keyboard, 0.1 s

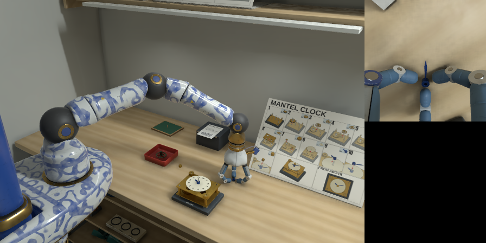R 201 767 1007, 0 100 -1, -13 -1 -99, 25, tips 0 -21 132, 18 10 132, -18 10 132. Base. Camera 766, 0 45 89, 100 0 0

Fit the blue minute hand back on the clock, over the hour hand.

> x9
